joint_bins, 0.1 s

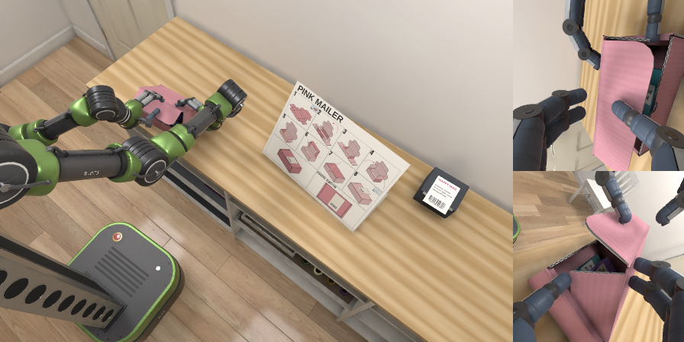R joints 4 31 56 21 -113 -83, 572 -103 114, -19 87 -45, 42 48 77, 67, tips 0 -40 145, 12 47 146, -12 42 147. L joints -41 3 109 -13 -96 39, 530 -33 174, 87 1 -50, -50 0 -87, 28, tips 0 24 146, 12 -22 147, -12 -22 147. Torso joints 728. Base. Camera 104 -732 1117, 38 27 -88, 57 -82 0

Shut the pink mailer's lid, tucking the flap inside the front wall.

128 128 128 128 128 128 136 128 128 128 128 128 128 128 128 128 130 131 122 131 128 128 59 128 128 128 128 128 128 128 128 128 128 128 128 128
